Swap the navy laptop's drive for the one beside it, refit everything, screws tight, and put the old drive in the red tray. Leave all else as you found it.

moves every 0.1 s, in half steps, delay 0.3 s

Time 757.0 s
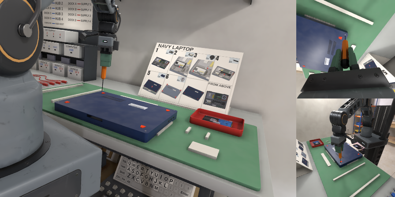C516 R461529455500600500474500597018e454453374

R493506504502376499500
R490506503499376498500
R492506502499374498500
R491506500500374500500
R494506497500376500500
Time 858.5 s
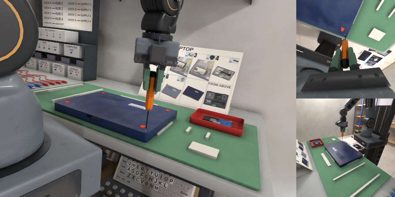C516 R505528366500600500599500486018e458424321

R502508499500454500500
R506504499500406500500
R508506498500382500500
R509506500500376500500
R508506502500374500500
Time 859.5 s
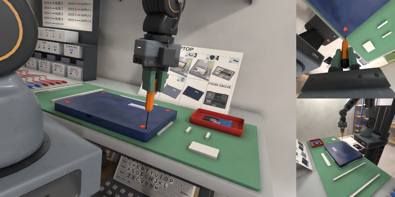C516 R507528367500600500573500569018e460424322

R499506507499374498500
R499506507499376498500
R497506506499376498500
R496506505499374498500
R493506504500374500500
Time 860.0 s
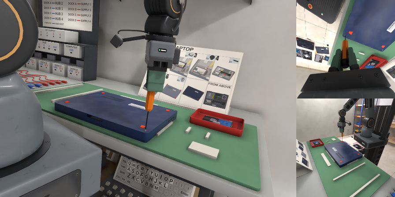C516 R508528369500600500469500595018e460424324

R493506504500376500500
R492506502499376498500
R493506499499374498500
R492506498500374500500
R493506495500376500500
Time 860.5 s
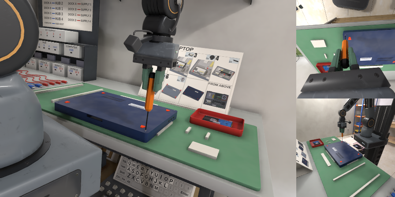C516 R506528370500600500401500514018e460424324

R494506494500376500500
R496506493500376500500
R498506492500376500500
R500506491499374498500
R500506491499374498500
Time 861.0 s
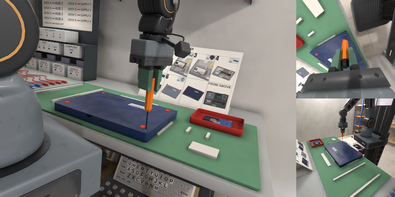C516 R504528369500600500444500417018e459424323

R502506492499384498500
R503506494500426500500
R503506498500470500500
hold
R500506500
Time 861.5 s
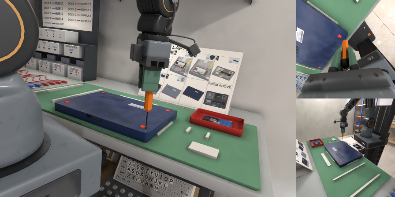C516 R504528367500600500539500408018e458424322

R500504500
R500500500
R500494500500508500500
R499494503500550500500
R498496505500594500500
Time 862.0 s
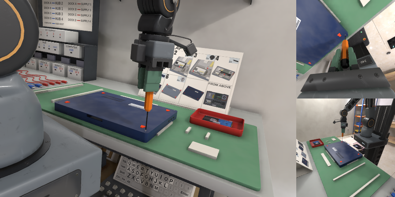C516 R504528367500600500551500414018e458424321

R500498509500618500500
R500500509500622500500
R502500508500624500500
R504500507501622502500
R506500506501622502500
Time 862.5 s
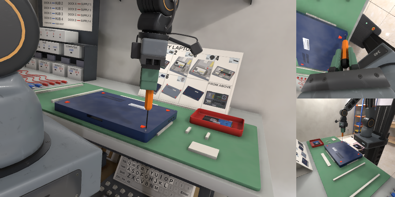C516 R504527368500600500485500401018e458424322

R507500505500624500500
R509500504500624500500
R510500501500622500500
R508500498501622502500
R507500496501624502500
